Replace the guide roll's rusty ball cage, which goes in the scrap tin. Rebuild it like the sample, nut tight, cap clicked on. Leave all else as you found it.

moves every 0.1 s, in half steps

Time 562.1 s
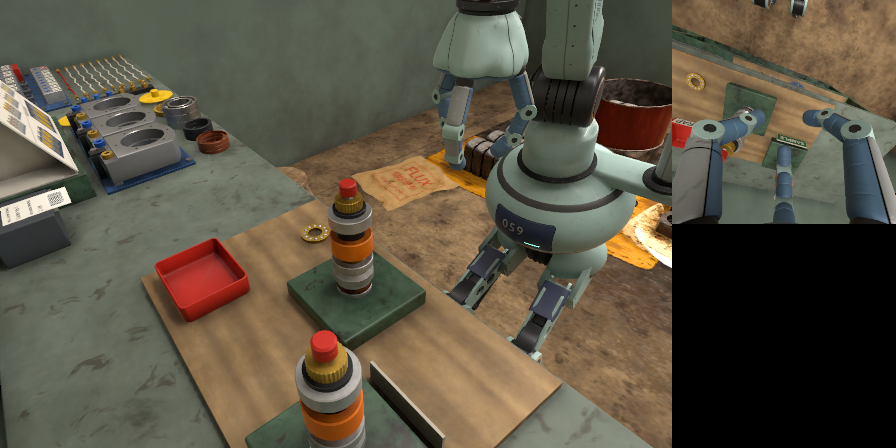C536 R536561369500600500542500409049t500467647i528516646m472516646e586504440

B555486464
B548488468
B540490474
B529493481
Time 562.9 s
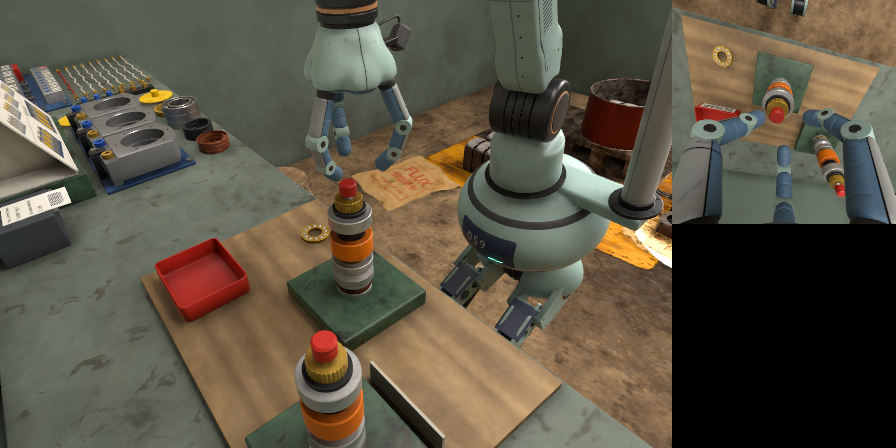C536 R502560366500600500532500405049t500467647i528516646m472516646e560504431

R466512512t500505500i496498500m504498500
R468526508
R486536504t500505500i496498500m504498500
R501534503t500505500i496497500m504497500
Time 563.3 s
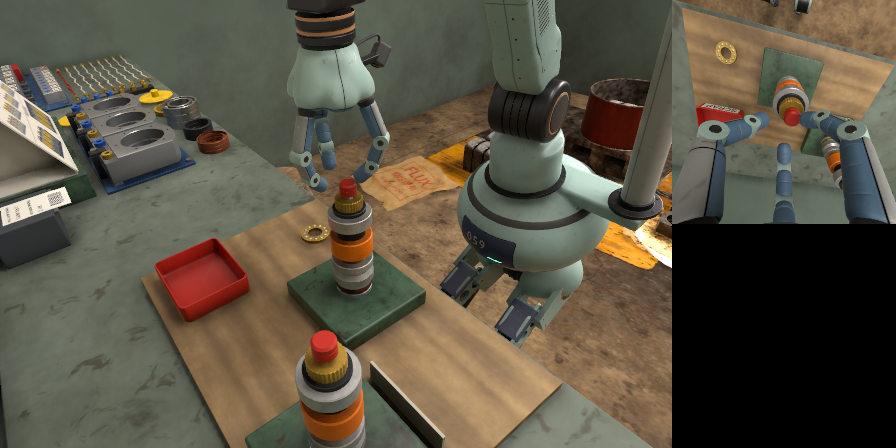C536 R496566368500600500531500405039t500473646i524514646m476514646e557505430

R500528500t500505500i496497500m504497500
R498516499t500505500i496497500m504497500
Rt500505500i500500501m504498500
Rt500505500m504498500
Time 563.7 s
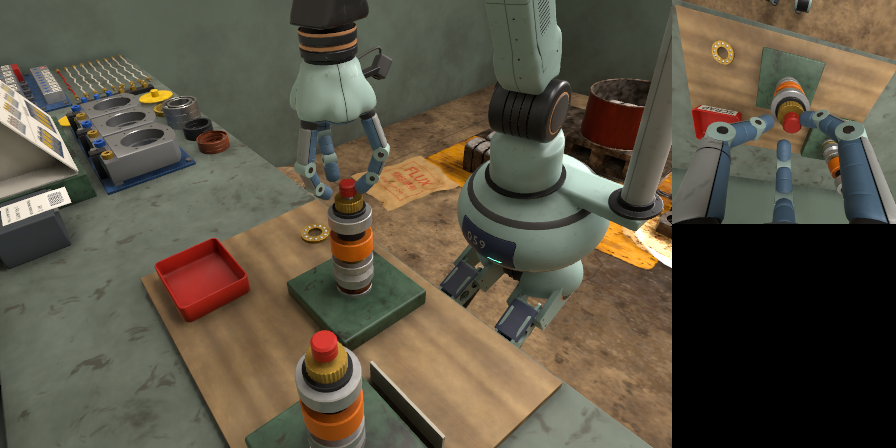C536 R496569368500600500531500405032t500479647i525515648m480511647e557505430

Rt500505500i499499499m504498500
R499502502t500505500m504498500
Rt500505500m504498500
Rt500505500m504498500
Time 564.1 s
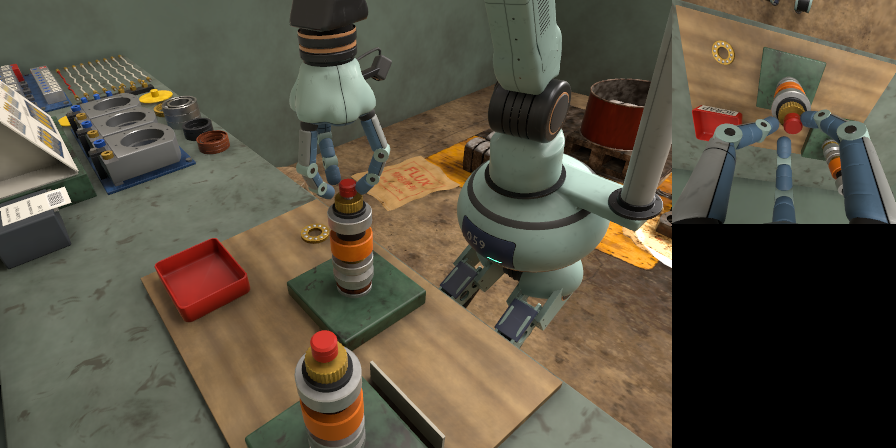C536 R496569368500600500531500405025t500485647i525515647m485509647e557505430

Rt500505500i499499500m504497500
Rt500505500m504497500
Rt500505500m504497500
Rt500505500m505498500
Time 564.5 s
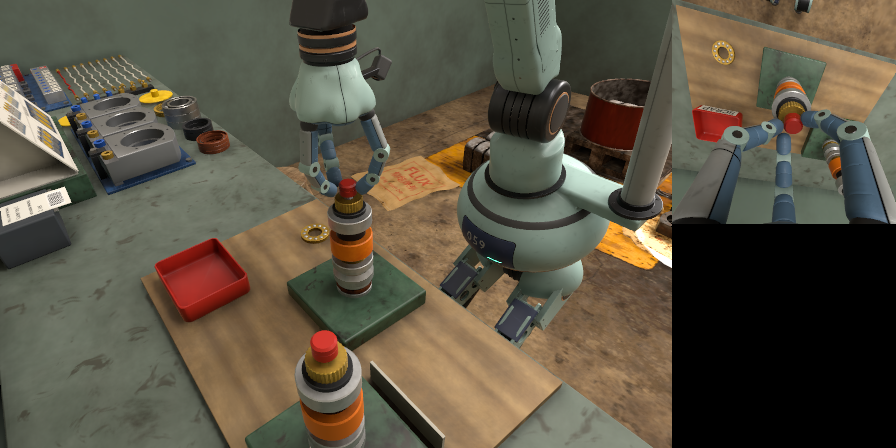C536 R496569368500600500531500405018t500491647i526516647m489506647e557505430

Rt500505500m505498500
Rt500500499m505498500
Rt500499499m505497499
Rt500505498i494495498m505497497
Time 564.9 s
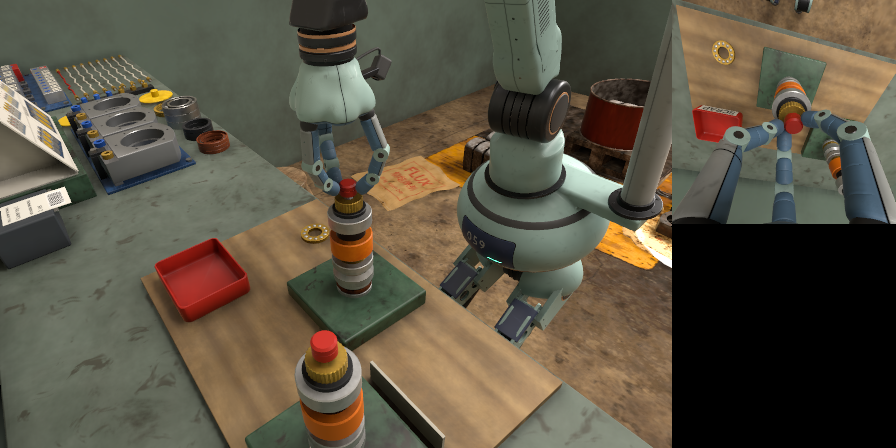C536 R496569368500600500531500405015t500491647i526516647m493504647e557505430

Rt500514494i484490493m513492490
Rt500520490i476485488m520488484
Rt500520488i475485487m522487483
Rt500515491i480487490m517490487
Rt500511494i485490493m513492491
Rt500504498i495496498m504497497
Rt500499500i501500500m499500500
Rt500497500i503501500m497501500
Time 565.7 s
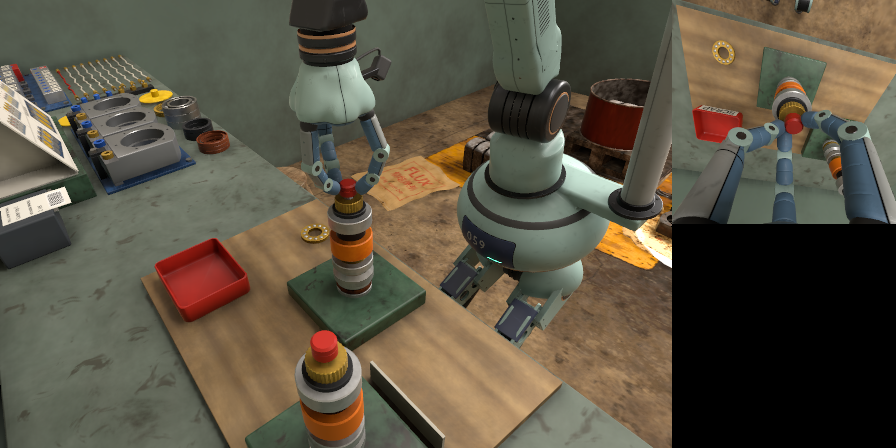C536 R496569368500600500531500405015t500493647i526516647m493505646e557505430

Rt500495500i504502500m496502500
Rt500476499i514508499m483510500
Rt500476499i512506499
Rt500484500i506503500m486508501
